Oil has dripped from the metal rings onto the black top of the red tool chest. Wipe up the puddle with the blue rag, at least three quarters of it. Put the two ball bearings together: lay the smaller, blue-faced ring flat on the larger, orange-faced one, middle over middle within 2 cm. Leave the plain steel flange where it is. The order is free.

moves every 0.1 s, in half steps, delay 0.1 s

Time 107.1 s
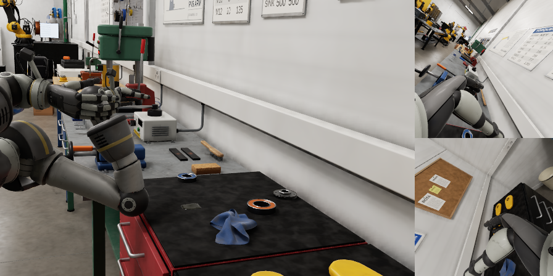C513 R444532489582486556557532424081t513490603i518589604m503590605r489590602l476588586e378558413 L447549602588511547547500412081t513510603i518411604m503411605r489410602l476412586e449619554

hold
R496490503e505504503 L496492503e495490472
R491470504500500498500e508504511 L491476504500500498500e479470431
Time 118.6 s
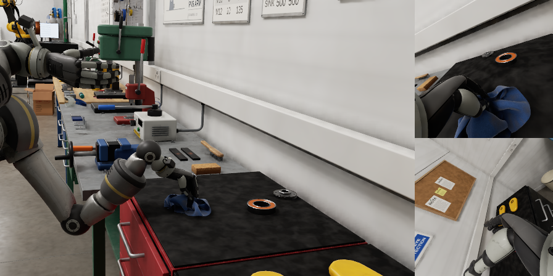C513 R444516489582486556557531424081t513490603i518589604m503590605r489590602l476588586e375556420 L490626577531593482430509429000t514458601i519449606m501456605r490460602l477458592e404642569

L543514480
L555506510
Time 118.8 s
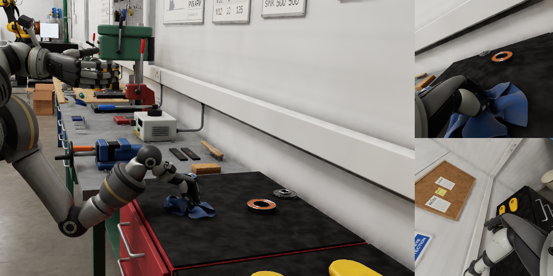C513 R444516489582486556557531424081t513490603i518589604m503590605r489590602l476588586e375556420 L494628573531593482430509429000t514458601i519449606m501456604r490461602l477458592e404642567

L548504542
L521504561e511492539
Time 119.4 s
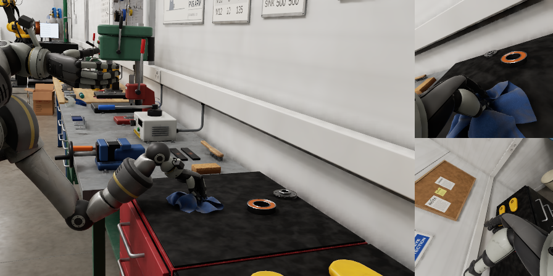C513 R444516489582486556557531424081t513490603i518589604m503590605r489590602l476588586e375556420 L494628587531593482430509429000t514458601i519449607m501456604r490462601l477458592e406641574

L426504475
L444504451
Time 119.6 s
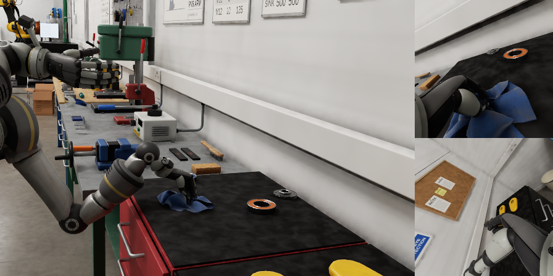C513 R444516489582486556557531424081t513490603i518589604m503590605r489590602l476588586e375556420 L485628585531593482431509429000t514458601i519449607m501456604r490461602l477458592e398645574

L470504434e479512488
L502504435e500500502
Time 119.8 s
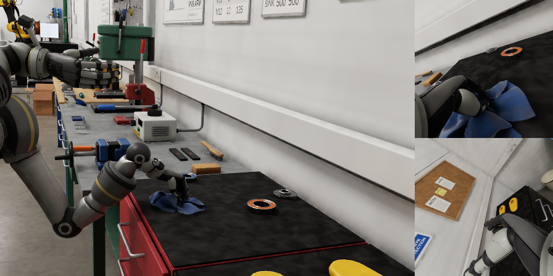C513 R444516489582486556557531424081t513490603i518589604m503590605r489590602l476588586e375556420 L481628580531593482431509429000t514457601i519449607m501456604r490460602l477458592e397646573

L530506444e521490494
L556506463
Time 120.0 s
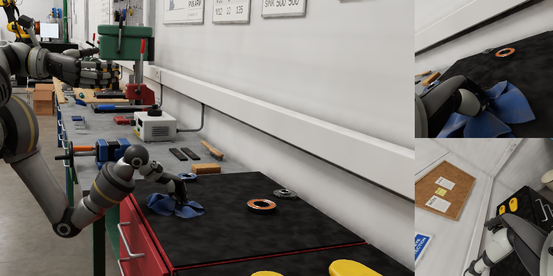C513 R444516489582486556557531424081t513490603i518589604m503590605r489590602l476588586e375556420 L484628573531593482431509429000t514458601i519449607m501456604r490461601l477458592e398645572

L571504487e542476476
L571504520e541474490
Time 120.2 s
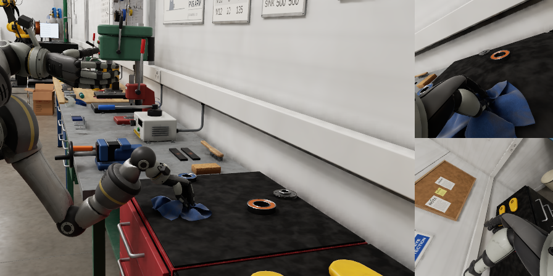C513 R444516489582486556557531424081t513490603i518589604m503590605r489590602l476588586e375556420 L491628571531594482430509429000t514458601i519449607m501456604r490462601l477458592e403643570

L555504543500500500500
L523504559
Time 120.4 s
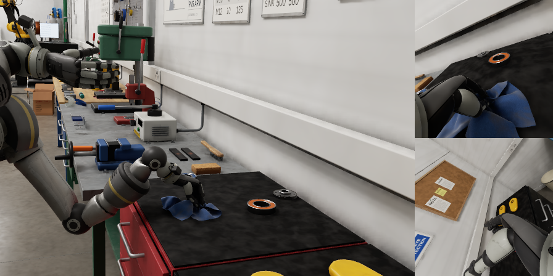C513 R444516489582486556557531424081t513490603i518589604m503590605r489590602l476588586e375556420 L496628573530594482430509429000t514458601i519449607m501456604r490462601l477458592e405641569

L491504561
L461504542
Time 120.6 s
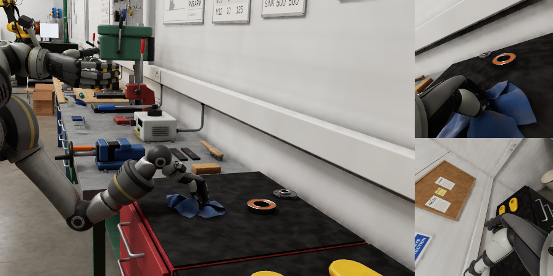C513 R444516489582486556557531424081t513490603i518589604m503590605r489590602l476588586e375556420 L497628581531593482430509429000t514458601i519449607m501456604r490462601l477458592e406640574

L444504516
L447504489
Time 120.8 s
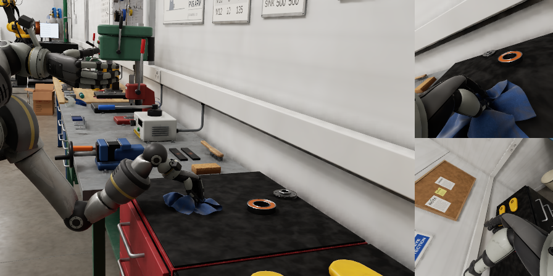C513 R444516489582486556557531424081t513490603i518589604m503590605r489590602l476588586e375556420 L493628583531593482431509429000t514457601i519449607m501456604r490461601l477458592e404641575

R500500500 L462504470
L485504462
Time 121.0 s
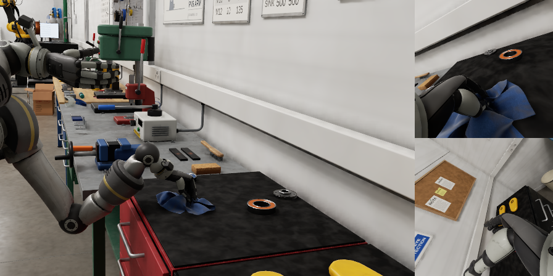C513 R444516489582486556557531424081t513490603i518589604m503590605r489590602l476588586e375556420 L487628580531593482431510429000t514457601i519449607m501456604r490460602l477458592e400644574

L507506462
L529506478
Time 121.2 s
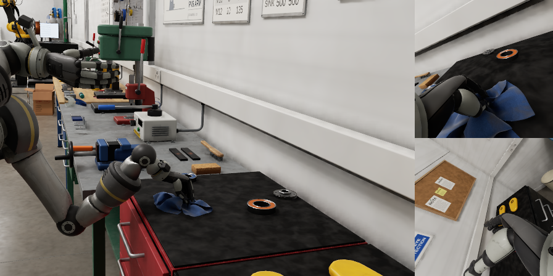C513 R444516489582486556557531424081t513490603i518589604m503590605r489590602l476588586e375556420 L487628577531593482431510429000t514457601i519449607m501456604r490461602l477458592e400645573

L540504495
L529504503
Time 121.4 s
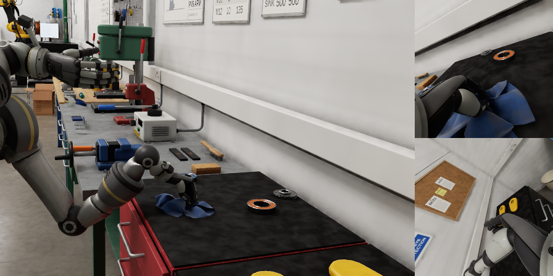C513 R444516489582486556557531424081t513490603i518589604m503590605r489590602l476588586e375556420 L490628576531594482431509429000t514457601i519449607m501456604r490462601l477458592e401644571

hold
hold
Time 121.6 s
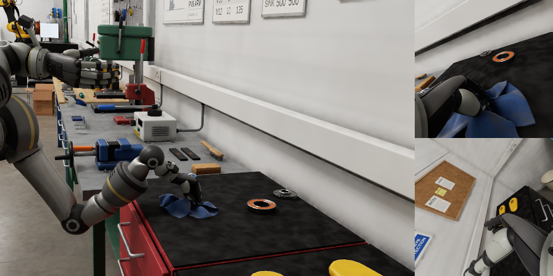C513 R444516489582486556557531424081t513490603i518589604m503590605r489590602l476588586e375556420 L493628576531594482431509429000t514457601i519449607m501456604r490462601l477458592e404642571

hold
L502476500
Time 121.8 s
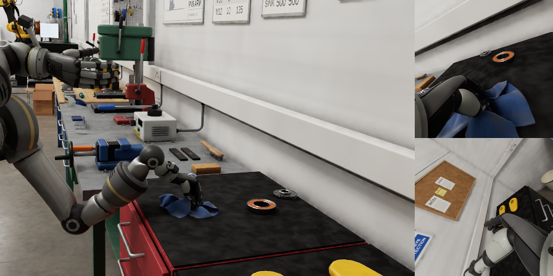C513 R444516489582486556557531424081t513490603i518589604m503590605r489590602l476588586e375556420 L493628576531593482431509429000t514457601i519449607m501456604r490462601l477458592e404642571

L502444500
L502414500
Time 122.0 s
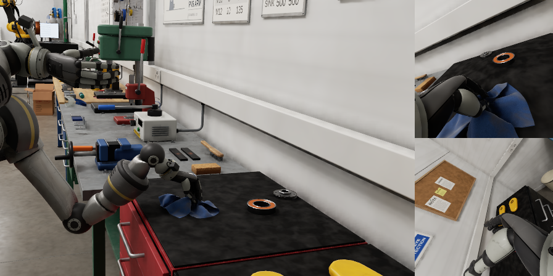C513 R444516489582486556557531424081t513490603i518589604m503590605r489590602l476588586e375556420 L493622576531594482430509429000t514457601i519449607m501456604r490460602l477458592e407640571

L503402495
L515400481500504500500
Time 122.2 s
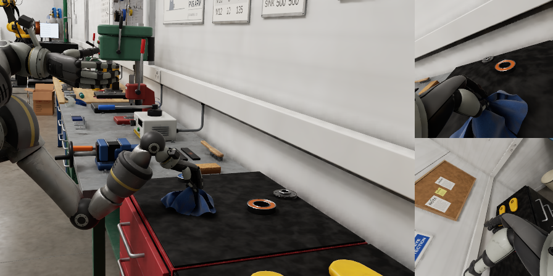C513 R444516489582486556557531424081t513490603i518589604m503590605r489590602l476588586e375556420 L493611576531593482430509429000t514457601i519449607m501456604r490460602l477458592e414635570

L528412464498508500500e563438488
L542434443498512500500t505470478
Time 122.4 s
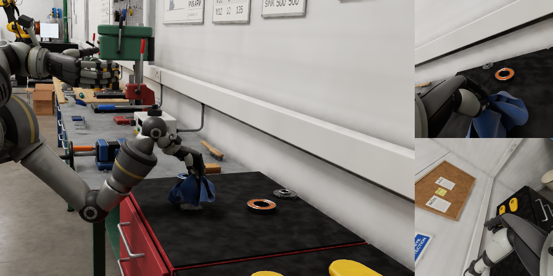C513 R444516489582486556557531424081t513490603i518589604m503590605r489590602l476588586e375556420 L496602572530593481428509431000t514457601i519449607m501456604r490460602l477458592e421628569

L554458429498516498500
L560482418497518496500m503510494
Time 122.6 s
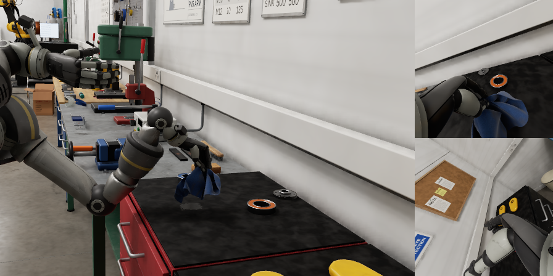C513 R444516489582486556557531424081t513490603i518589604m503590605r489590602l476588586e375556420 L502597564529593478425509435000t514457601i519449607m501456605r490460602l477458592e425622565

L564498415498518498500i497530485m503511494
L564510417498518498500r500501500
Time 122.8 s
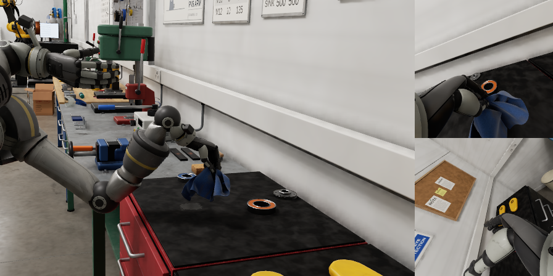C513 R444516489582486556557531424081t513490603i518589604m503590605r489590602l476588586e375556420 L509596555528593476420508440000t514457601i519449607m501456605r490460602l477458592e428619560

L561520422497518496500
L550548432497514496500
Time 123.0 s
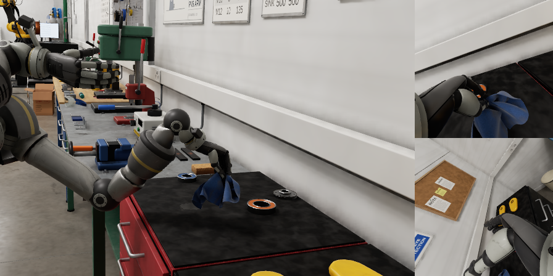C513 R444516489582486556557531424081t513490603i518589604m503590605r489590602l476588586e375556420 L516598546527592473417509446000t514457601i518449607m501456604r490461602l477458592e429616557

L539572448498510498500
L523594471498506500500e479534508
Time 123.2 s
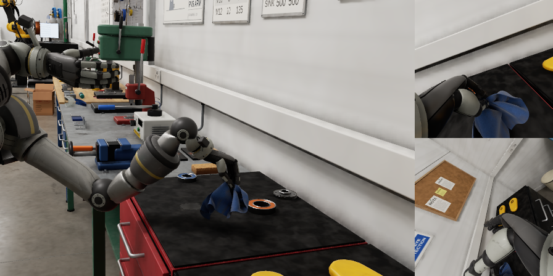C513 R444516489582486556557531424081t513490603i518589604m503590605r489590602l476588586e375556420 L520606540526592471414508449000t514457601i518449607m501456604r490461602l477458592e428617554

L508598490e472544523
L500582500e474540527
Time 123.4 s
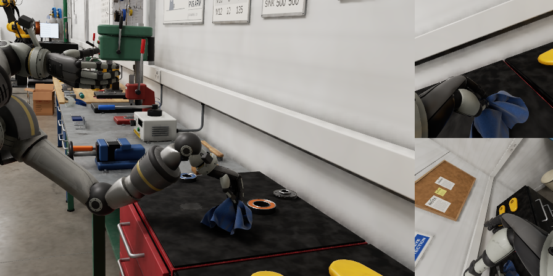C513 R444516489582486556557531424081t513490603i518589604m503590605r489590602l476588586e375556420 L521616539526592471414508450000t514457601i518449607m501456604r490461602l477458592e425622557

L498556500e481526518
L500530500
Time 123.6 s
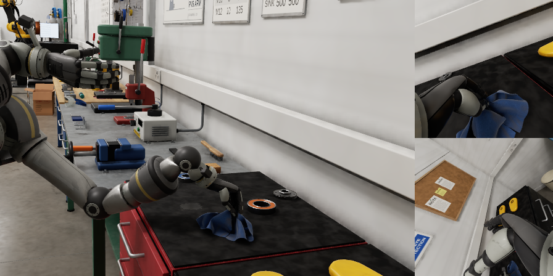C513 R444516489582486556557531424081t513490603i518589604m503590605r489590602l476588586e375556420 L521621538526592471414508450000t514457601i518449607m501456604r490461602l477458592e424624558

L500512500
hold
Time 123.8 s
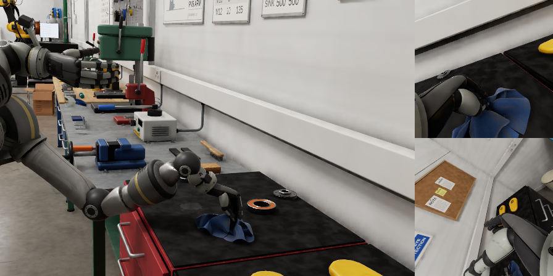C513 R444516489582486556557531424081t513490603i518589604m503590605r489590602l476588586e375556420 L521624538526592471414508450000t514457601i518449607m501456604r490461602l477458592e423625559

hold
hold
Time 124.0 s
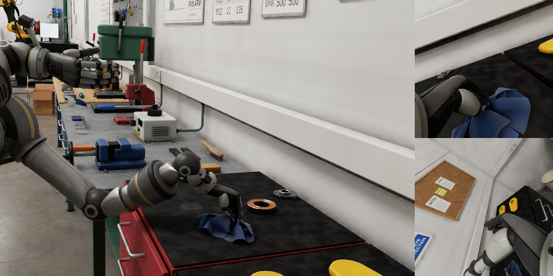C513 R444516489582486556557531424081t513490603i518589604m503590605r489590602l476588586e375556420 L521624538526592471414508450000t514457601i518449607m501456604r490461602l477458592e423625559

Lt505471479i497529486r500499500
Lt503483489i498520491m503505497r499495500l499496501
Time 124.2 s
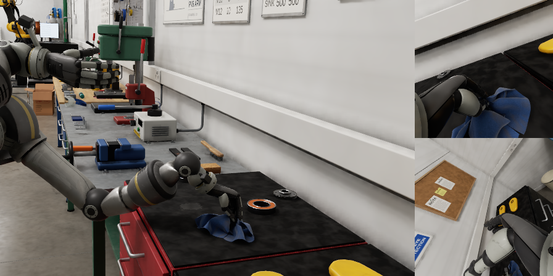C513 R444516489582486556557531424081t513490603i518589604m503590605r489590602l476588586e375556420 L521624538526592471414508450000t514457601i519449607m501456604r490461602l477458592e423625559

Lt500504500i499506496m502497499r499489500l499491501
Lt499517503i499498498m501491500r500487500l500485501
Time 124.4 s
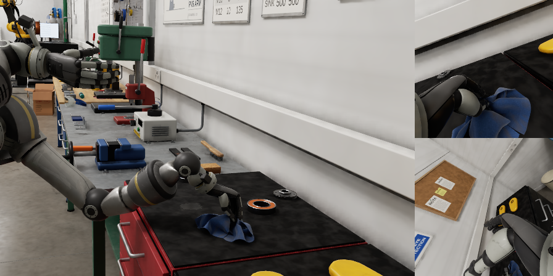C513 R444516489582486556557531424081t513490603i518589604m503590605r489590602l476588586e375556420 L521624538526592471414508450000t514458601i519449607m502455605r489458602l476456592e423625559

Lt498519504i498498499m501491501l501490499
Lt498518503i499496500m501493501l501495499
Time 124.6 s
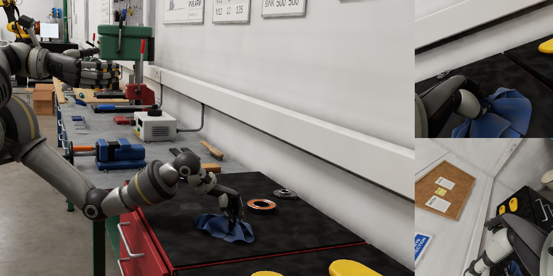C513 R444516489582486556557531424081t513490603i518589604m503590605r489590602l476588586e375556420 L521624538526592471414508450009t513470603i518448605m503448605r489448602l477446593e423625559

Lt499507501i500498500m501498500r500498500l500499499
Lt500501500l500499500
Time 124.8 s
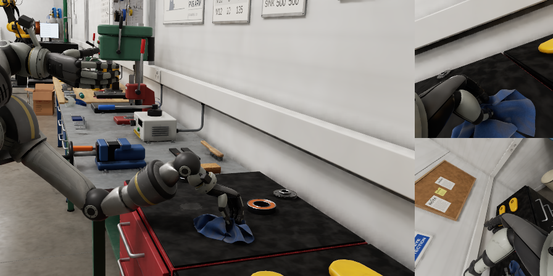C513 R444516489582486556557531424081t513490603i518589604m503590605r489590602l476588586e375556420 L521624538526592471414508450019t512477604i518446605m503446605r489447602l477445592e423625559

L500492500t501500500i500498500m500498500r500497500l500497500
L500466500t500504500i500494500m500494500r500494500l500494500
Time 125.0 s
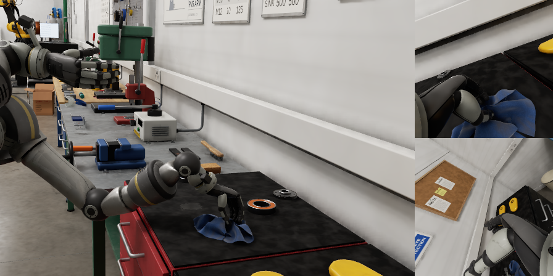C513 R444516489582486556557531424081t513490603i518589604m503590605r489590602l476588586e375556420 L521624538526592471414508450018t512477604i518446605m503446605r489446602l477444592e423625559

L499438504t500508500i500491500m500491500r500491500l500491500
L493418516500498500500t500510500i500490500m500490500r500489500l500489500
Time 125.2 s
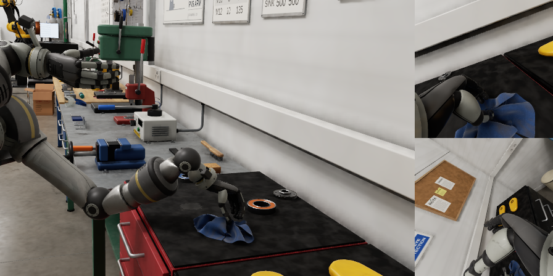C513 R444516489582486556557531424081t513490603i518589604m503590605r489590602l476588586e375556420 L521617539526592471414508450027t512480604i518441605m503441605r489441602l477439592e425622559

L484416535500494500500t500511500i500489500m500489500r500489500l500489500
L472438568500488500500t500511500i500489500m500489500r500489500l500489500
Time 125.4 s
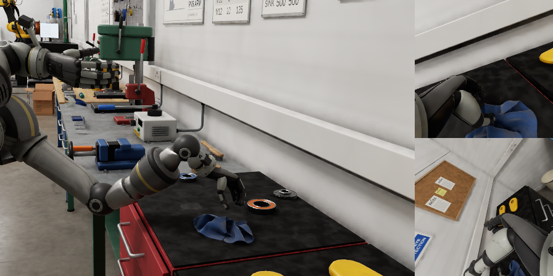C513 R444516489582486556557531424081t513490603i518589604m503590605r489590602l476588586e375556420 L519608542527592471415509448040t512487605i518434605m503434605r489434602l477431592e427619559

L462466592500482502500t500512500i500489500m500489500r500489500l500491499
L456490606500478502500t500512500i500489500m500489500r500489500l500492498
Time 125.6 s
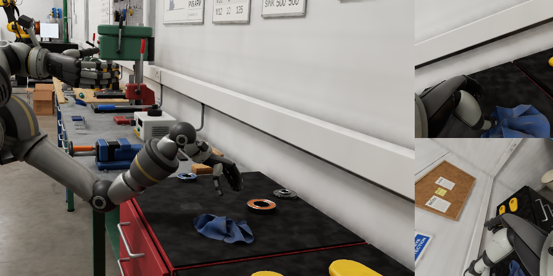C513 R444516489582486556557531424081t513490603i518589604m503590605r489590602l476588586e375556420 L516604550528592473418509444051t512492605i518429605m503429605r489429602l477426592e427619561

L453500610500478500500t500512500i500489500m500489500r500489500l500492496
L451504611500478502500t500511499i500490500m500489500r500490500l500492496
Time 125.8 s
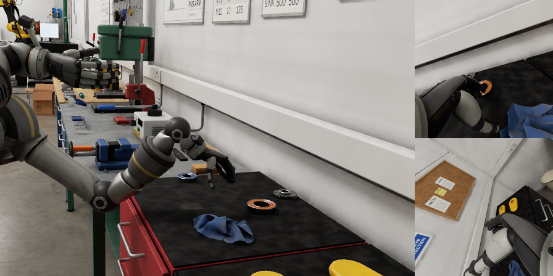C513 R444516489582486556557531424081t513490603i518589604m503590605r489590602l476588586e375556420 L510604564531592476424508436069t512502605i518420605m503420605r489420603l477420590e425623569

L453504610500478502500t500509499m500490500r500492500l500493497
L455504610500478502500i500495499m500494500r500494500
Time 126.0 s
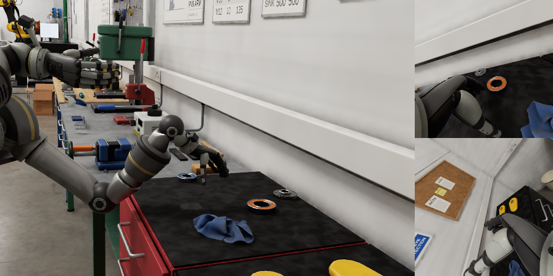C513 R444516489582486556557531424081t513490603i518589604m503590605r489590602l476588586e375556420 L505604577532592478429508430081t512507604i518413605m503413605r489414603l477417588e422626574

L453504610500478502500l499495497
L453504610500478502500e476512557
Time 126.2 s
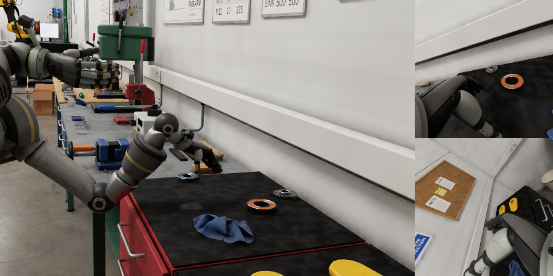C513 R444516489582486556557531424081t513490603i518589604m503590605r489590602l476588586e375556420 L500605589533592481435507424081t512510603i518412604m503411605r489410603l477414586e420627580

L453504610500478502500
L453504610500478502500l500500501
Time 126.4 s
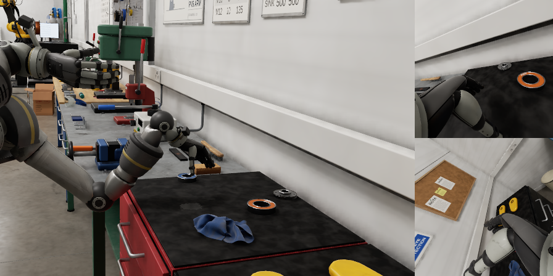C513 R444516489582486556557531424081t513490603i518589604m503590605r489590602l476588586e375556420 L495605601534592483442507419081t512510603i518411604m503411605r489410603l476412585e417629586

L453504610500478502500l500500501
L453504610500478502500
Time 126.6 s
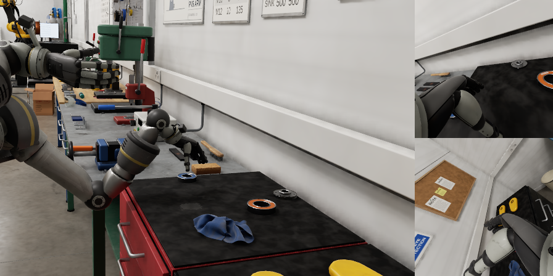C513 R444516489582486556557531424081t513490603i518589604m503590605r489590602l476588586e375556420 L491605610535593485447507415081t512510603i518411604m503411605r489410603l476412585e416629589

L453504610500478502500
L453504610500478502500
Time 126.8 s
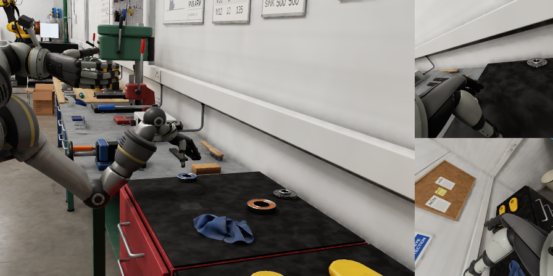C513 R444516489582486556557531424081t513490603i518589604m503590605r489590602l476588586e375556420 L486606622535593488454506411081t512510603i518411604m503411605r489410603l476413586e413629593

L455506608500478502500
L458516601500480500500
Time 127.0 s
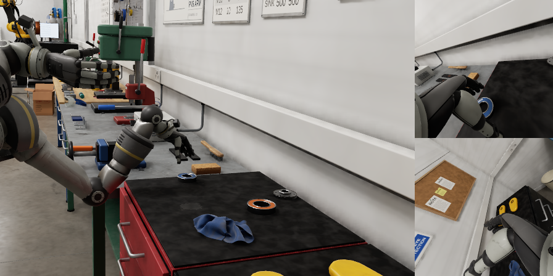C513 R444516489582486556557531424081t513490603i518589604m503590605r489590602l476588586e375556420 L480606637536593492463506407081t512510603i518411604m503411605r489410603l476412586e410629600

L466528581500484500500
L480538546
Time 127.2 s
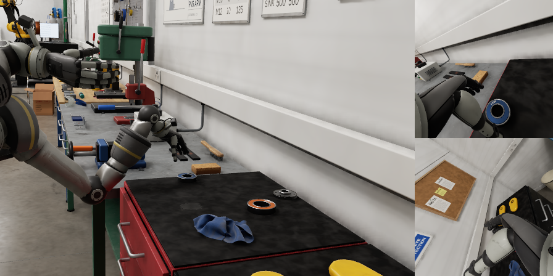C513 R444516489582486556557531424081t513490603i518589604m503590605r489590602l476588586e375556420 L476609647536593494469505405081t512510603i518411604m503411605r489410603l476412586e407630602

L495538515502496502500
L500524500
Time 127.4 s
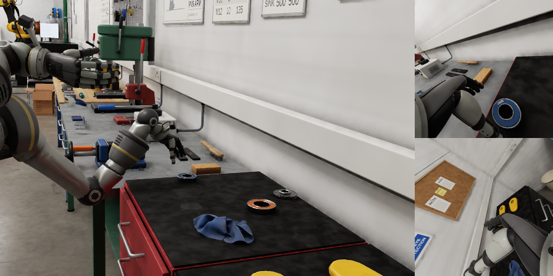C513 R444516489582486556557531424081t513490603i518589604m503590605r489590602l476588586e375556420 L475614649536593495470506405081t512510603i518411604m503411605r489410603l476412586e405632602

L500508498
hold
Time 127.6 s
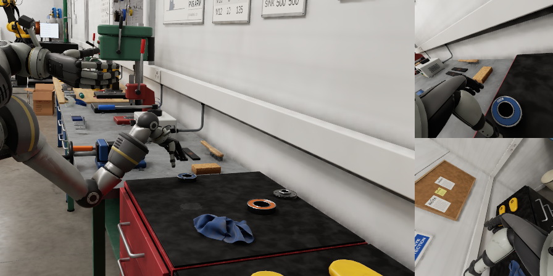C513 R444516489582486556557531424081t513490603i518589604m503590605r489590602l476588586e375556420 L475615649536593495471506405081t512510603i518411604m503411605r489410603l476412586e404633601

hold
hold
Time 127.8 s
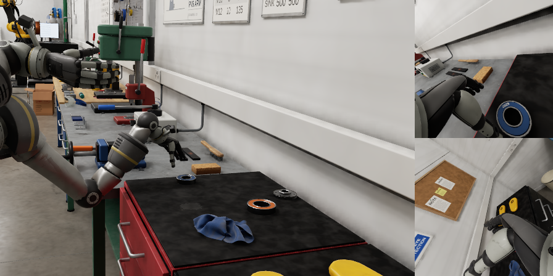C513 R444516489582486556557531424081t513490603i518589604m503590605r489590602l476588586e375556420 L475614649536593495471506405081t512510603i518411604m503411605r489410603l476412586e404633601

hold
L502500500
